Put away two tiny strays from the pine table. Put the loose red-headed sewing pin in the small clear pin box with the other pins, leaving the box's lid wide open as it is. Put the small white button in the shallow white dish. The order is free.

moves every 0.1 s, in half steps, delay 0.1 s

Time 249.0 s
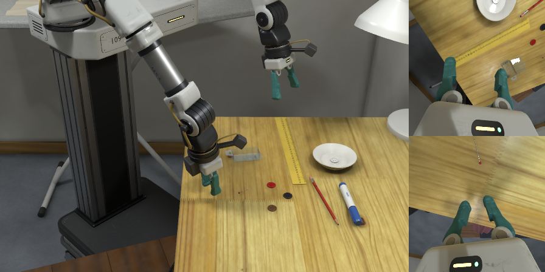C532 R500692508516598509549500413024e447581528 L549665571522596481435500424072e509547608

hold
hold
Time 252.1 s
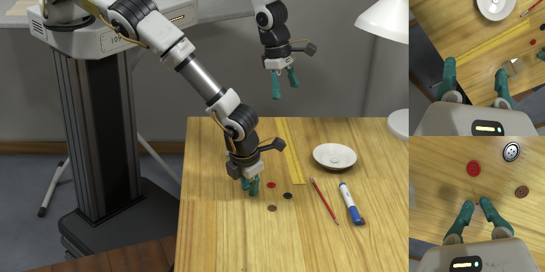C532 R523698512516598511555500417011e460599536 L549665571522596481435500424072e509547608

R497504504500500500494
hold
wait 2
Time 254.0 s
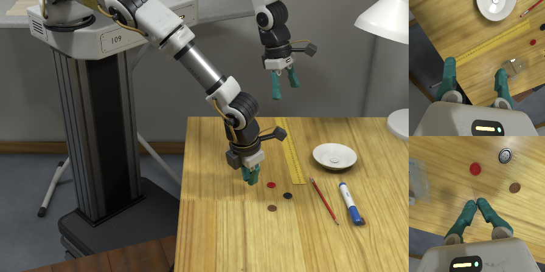C532 R523690513515598510554500416002e459590536 L549665571522596481435500424072e509547608

R488458581496528513500
R487472600494532514500
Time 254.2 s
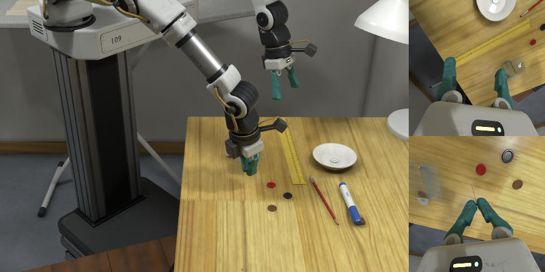C532 R522686518513599508548501412002e461583538 L549665571522596481435500424072e509547608

R485490609494532514500
R486512602494532514500
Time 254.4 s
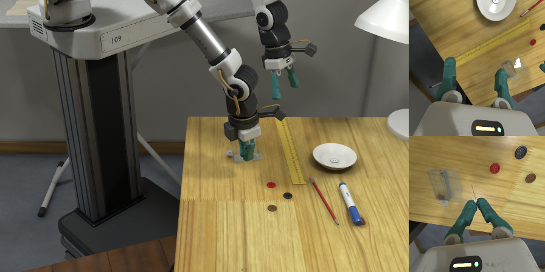C532 R521683528509599505538501407002e464575544 L549665571522596481436500424072e509547608

R486526591496530513500
R490534559498526513500
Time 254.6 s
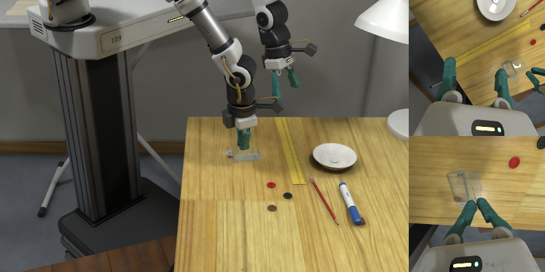C532 R520684538505600502527500404001e468572551 L549665571522596481435500424072e509547608

R494536528497518508500
R496534509498510505500
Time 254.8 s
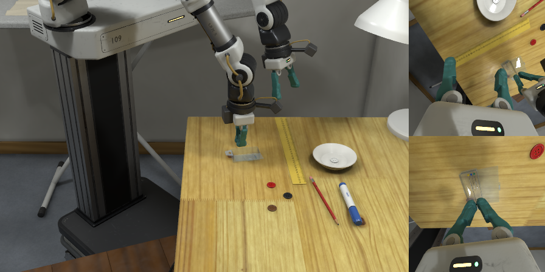C532 R519687546500600500517500402001e471573557 L549665571522596481435500424072e509547608

R496526502
R498512501
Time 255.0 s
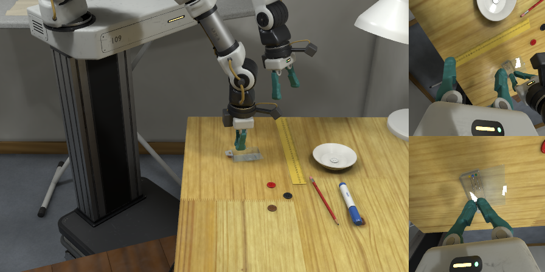C532 R518691546498600500513500401001e473577558 L549665571522596481435500424072e509547608

hold
R498498501
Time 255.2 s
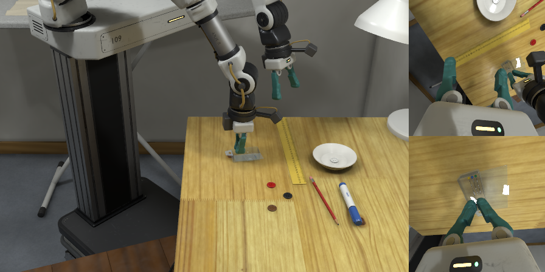C532 R518693546498600500513500401001e473578558 L549665571522596481435500424072e509547608

hold
hold
R498498501500500500505
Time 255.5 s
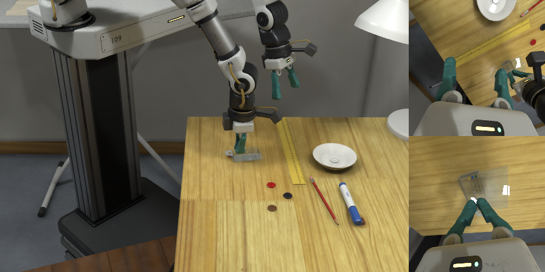C532 R518693546498600500513500401001e473578558 L549665571522596481435500424072e509547608

hold
R498488501
R497472499
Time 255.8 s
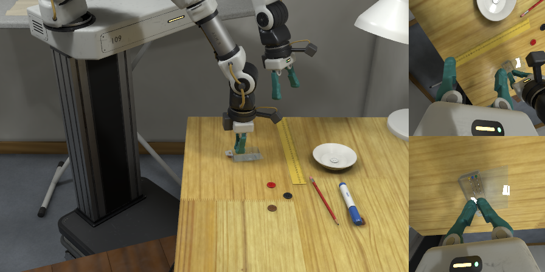C532 R518693547498600500513500401001e473578558 L549665571522596481435500424072e509547608

R492452502499500498504
R485436506
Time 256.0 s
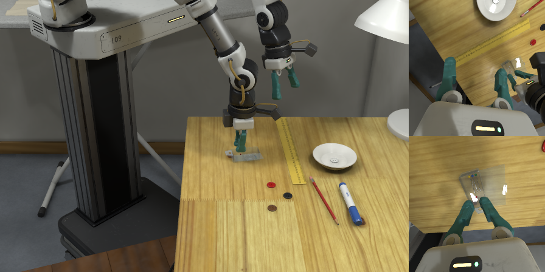C532 R518690546498600500513500401011e473576558 L549665571522596481435500424072e509547608

R472424510500500500540
R456420516501500502540
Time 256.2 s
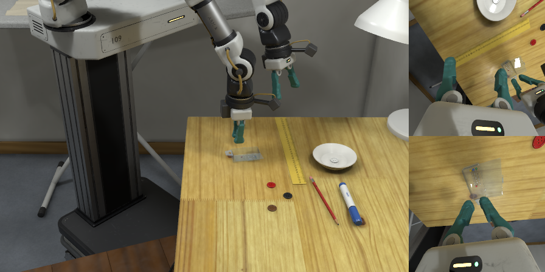C532 R517683547499600499513499401008e471570559 L549665571522596481435500424072e509547608

R443424521501500502540
R440434523501500502540
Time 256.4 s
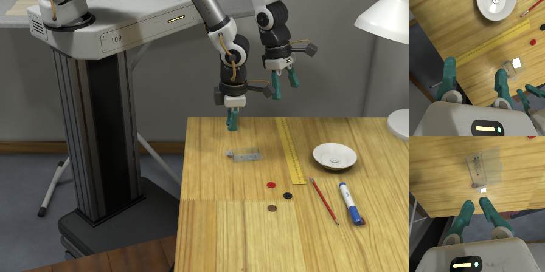C532 R512674549499600499513499401019e467562560 L549665571522596481435500424072e509547608

R447448519501500502540
R462464513501500502525
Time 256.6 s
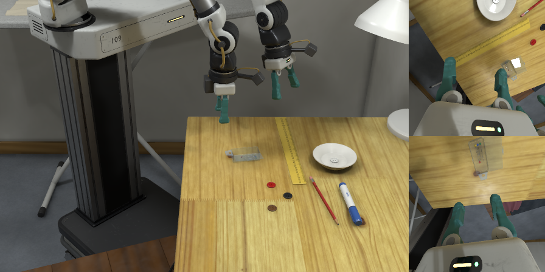C532 R506668551499600499513499401047e463554561 L549665571522596481435500424072e509547608

R477480508
hold
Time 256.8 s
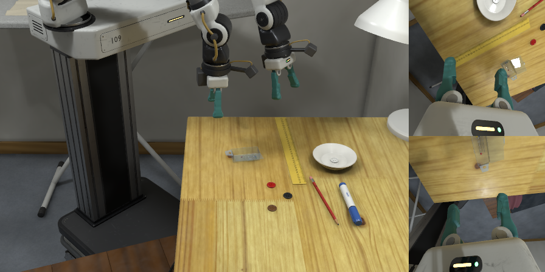C532 R503665552499600499513500401072e459549562 L549665571522596481435500424072e509547608

R496496502
hold
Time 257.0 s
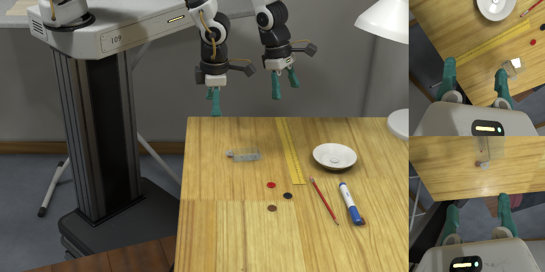C532 R502665552498600500513500401072e458548563 L549665571522596481435500424072e509547608

hold
hold
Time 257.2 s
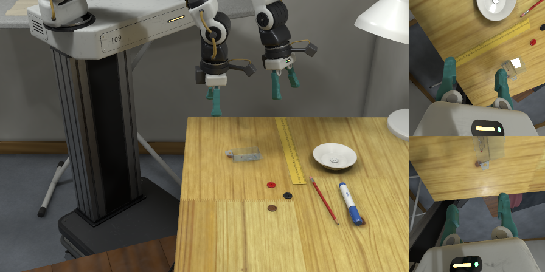C532 R502664552498600500513500401072e458548563 L549665571522596481435500424072e509547608

hold
hold
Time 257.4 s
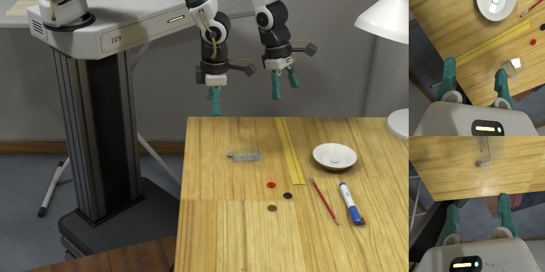C532 R502664552498600500513500401072e458548563 L549665571522596481435500424072e509547608

hold
hold
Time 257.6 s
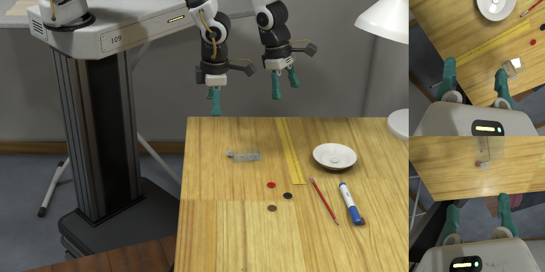C532 R502664552498600500513500401072e458548563 L549665571522596481435500424072e509547608

hold
hold
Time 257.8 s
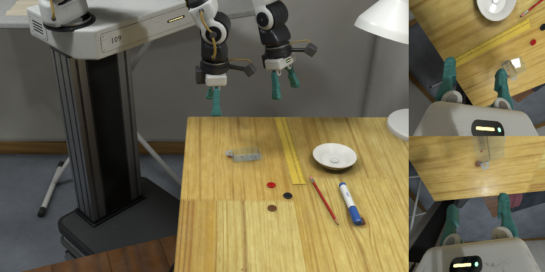C532 R502664552498600500513500401072e458548563 L549665571522596481435500424072e509547608

done
